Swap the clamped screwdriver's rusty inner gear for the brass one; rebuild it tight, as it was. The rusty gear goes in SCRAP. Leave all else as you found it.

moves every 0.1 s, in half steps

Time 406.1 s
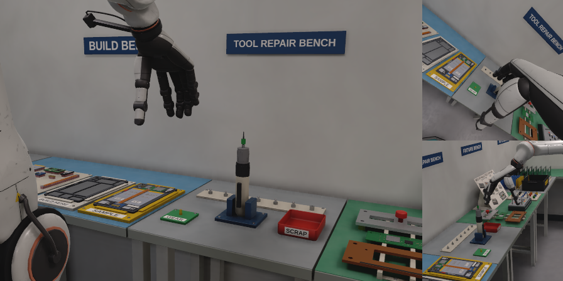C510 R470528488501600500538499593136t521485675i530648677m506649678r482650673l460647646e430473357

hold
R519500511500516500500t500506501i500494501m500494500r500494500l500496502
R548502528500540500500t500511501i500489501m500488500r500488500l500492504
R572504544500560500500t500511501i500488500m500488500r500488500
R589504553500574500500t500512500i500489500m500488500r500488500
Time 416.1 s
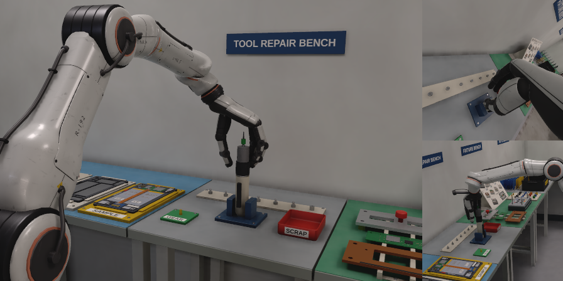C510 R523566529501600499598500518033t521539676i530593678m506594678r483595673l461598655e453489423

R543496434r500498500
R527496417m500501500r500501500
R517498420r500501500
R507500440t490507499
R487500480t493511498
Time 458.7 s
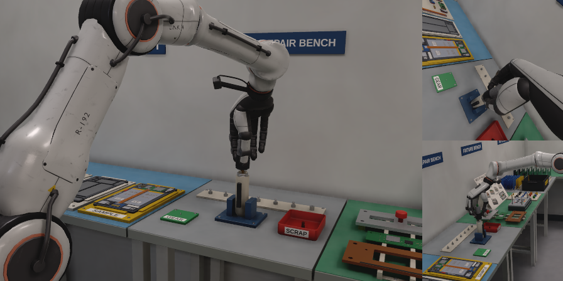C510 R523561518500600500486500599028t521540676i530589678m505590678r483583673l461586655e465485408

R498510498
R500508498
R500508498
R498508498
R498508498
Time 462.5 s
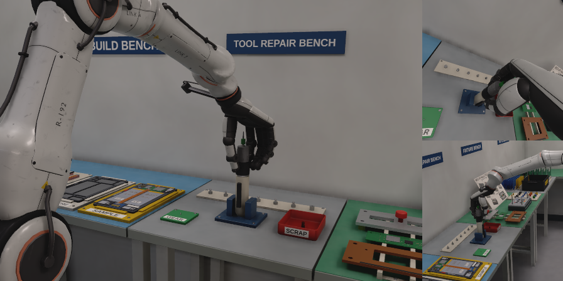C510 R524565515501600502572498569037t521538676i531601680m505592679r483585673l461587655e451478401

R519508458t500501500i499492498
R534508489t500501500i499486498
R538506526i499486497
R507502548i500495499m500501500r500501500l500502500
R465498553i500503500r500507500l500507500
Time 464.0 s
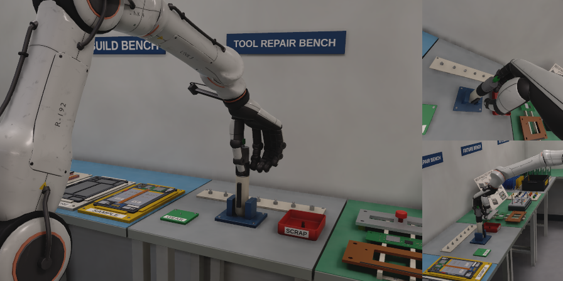C510 R529566513500600502572499569031t521540677i530593678m506592677r482592672l461596655e452477400

R509502548r500502501
R467498556i499500500m500501501
R438496559i500501500
R426498559t513509500
R431500529t513516499
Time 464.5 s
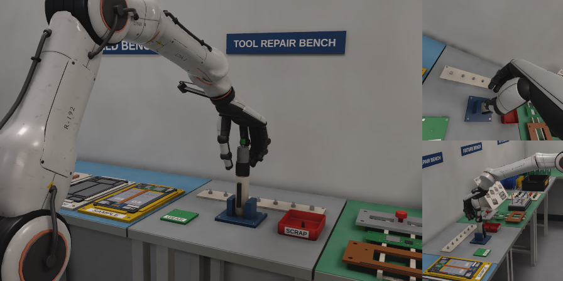C510 R518566528500600501572499569032t522539677i530592677m506592678r482593673l461596655e453481409

R443500487t503505500i500501501
R493496454t499500500
R543496436
R565500421t498498500r500490497
R565502425r501490497
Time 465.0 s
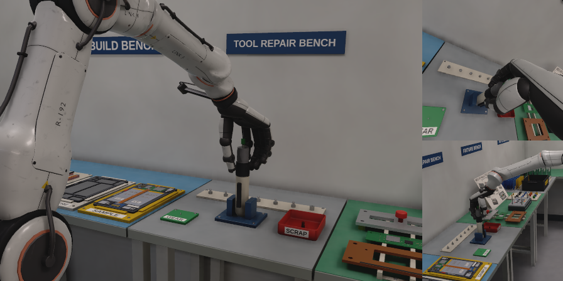C510 R523565516501600502572498570038t522541677i531603680m506598680r482593673l461597655e451477401

R560504465m500488497r500498499
R548504514i499487498m500497499r500501500
R511502548m500500499
R467500556i500499499m500502500
R438496559i500501500
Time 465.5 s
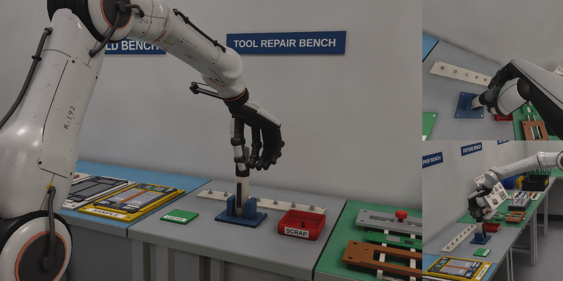C510 R526566521500600500572500569042t509528677i530591678m506593678r482593672l461596655e455480406

R426498559t514510499i500502500
R428498531t513517498
R444500485t503505499
R495496453t499499500
R545498436t498498501r500497500
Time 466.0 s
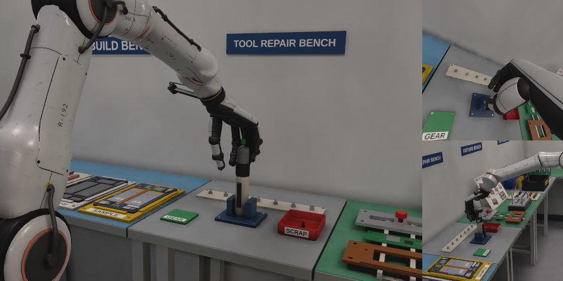C510 R516566523501600501572498570031t523541676i530592678m506594678r482603674l461597655e450479405

R565500423r500490498
R563502423t499499500m499493498r500490498
R560504465m500488497r500498500
R555502511i498487498m500495499r500501500
R511500546m501500500
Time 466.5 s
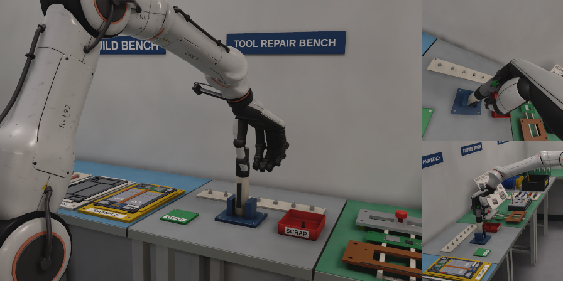C510 R531566516500600501572499569031t521539676i530592678m506591677r482593672l461596655e454479403

R470498550i500499500m500502501
R458496522t504503500i500501500
R462498496t515506501
R473498490t519507501
Rt515508500
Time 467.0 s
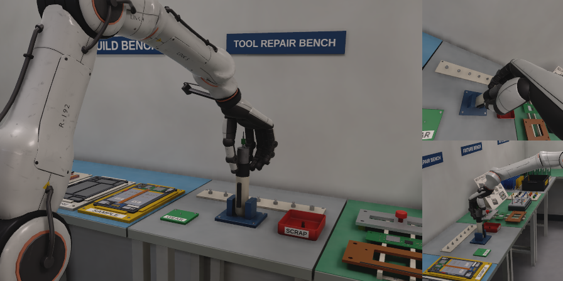C510 R523566519501600501572499569032t523540677i530593678m506593678r482593672l461596655e453479404

Rt508506499
Rt504504499
Rt498503499i500498500m500499499r500498500l500497500
Rt495501499i500496500r500496500l500495500
Rt494500500i500495500m500499500r500496500l500495500
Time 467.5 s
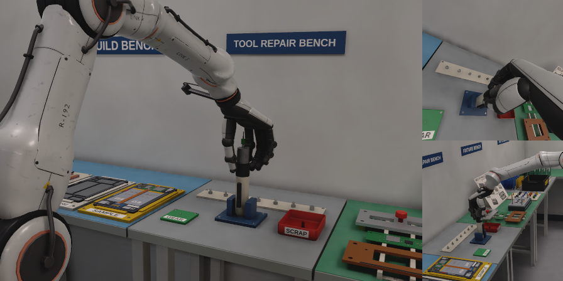C510 R523566519500600501573499569030t525540677i530591678m506593678r482590672l461593655e452479404

Rt496507498i500497499m500498499r500496500l500496500
Rt500525493i499490497m500494498
Rt503540485i499482493m501490496
R502496498500502500500t503543483i499479493m501488496
R502496498500514500500t503542483i499478492m501487495r500499500
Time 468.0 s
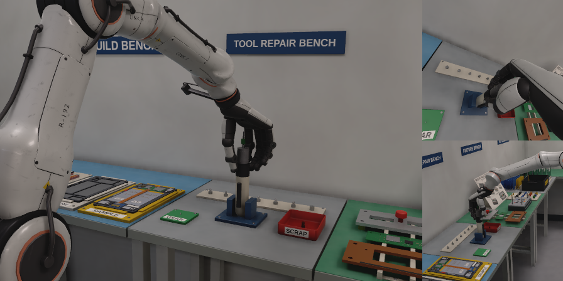C510 R523566519500600501574499567026t524543676i530589678m506592678r482587672l461590655e452479404

R502496498500526500500
R502496500500530500500t504542483
R504494499500532500500t506542483
R504494499500534500500
R504496499500534498500t509542483m500485495
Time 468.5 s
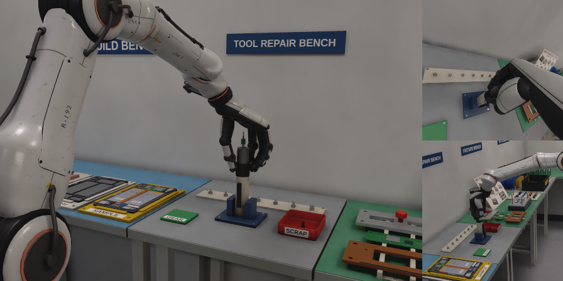C510 R523566519500600501590500544026t520544676i531589677m506594678r482586672l461590655e452480407

R505496497498532498500
R505494497498534500500t511542483i498480493
R507496497500534500500
R507496495500532500500t514542483
R505496493498526500500
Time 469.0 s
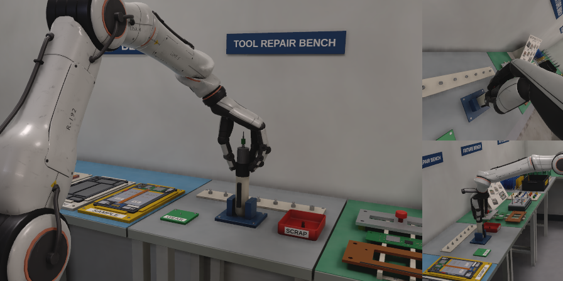C510 R523566520500600502598500518024t522545676i531586677m506595679r482586672l461590655e452483413

R501498496500498500500m501483493
R501498494t506536484m501482493
Rt496526488i499481493m501479492r500498500l500497500
Rt491513495m501486496r500497500
Rm501487496r500497500l500497500
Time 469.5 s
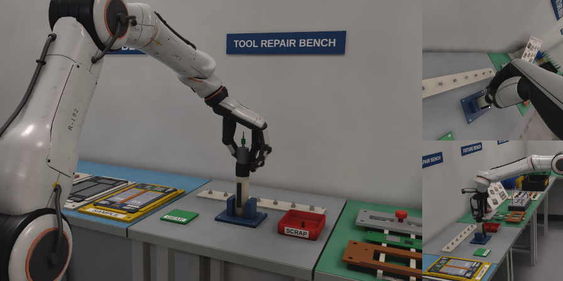C510 R524566521501600502598499521000t536573667i530581676m506590678r482584672l461587655e452483414

R498498498500500500500m501486496r500497500l500497500
Rt490512495i498483494m500485495r500497500l500497500
Rt491512494
Rt491513494i499482494m501486495r500498500l500498500
Ri499481493m501485495r500498500l500498500
R498498498500500500500t491514493
Ri499480492m501484494r500498500l500498500
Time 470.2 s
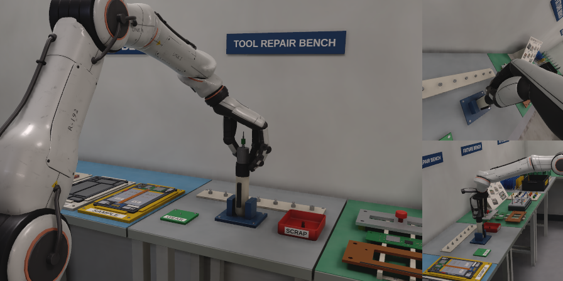C510 R525566521501600502598498522000t535573668i528583678m505587679r482579672l461582655e452483414

hold
Rt492513492i500480493
Rt495512492
R491500494500502502500t493504495i500486495m501490495r500503501l500503500
R485500490502506502500t490483504i501503500m501501498r499512501l499511501
R484498487t488463507i501518502m501510499r500516500l500515500
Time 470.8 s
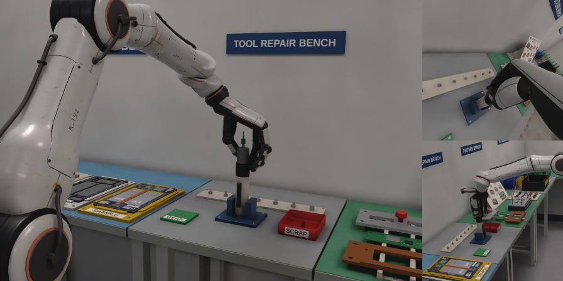C510 R524566521501600502598498519000t535572665i528585678m505589678r482586673l460588656e452483414

Rt487456509i501520502m501511499r501511499
R489504482498478502500t484452511i501514502m501511500r500511500l501511499
R492508476496446501500t483463506i501504500m500505500
R497496483498434502500t495493501i501500499l500505500
R498496489500436500500t501506500i501499499
